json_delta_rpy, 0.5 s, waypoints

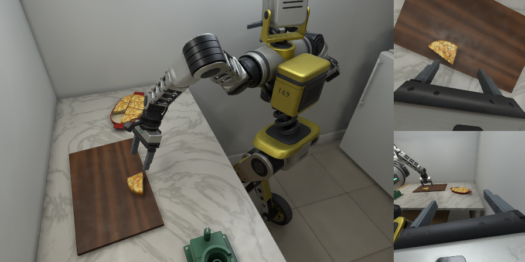R 314 -199 289, 31 95 -7, 94 -30 17, 110. L 139 558 81, -1 41 -91, 99 -10 -6, 89. Base. Camera -504 843 760, 59 -50 -64, -64 -77 0

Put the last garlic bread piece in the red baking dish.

{"left": {"position": {"x": -61.0, "y": 27.2, "z": -0.5}, "rotation": {"roll": 4.3, "pitch": 0.5, "yaw": -8.2}, "grip": 0.84}}
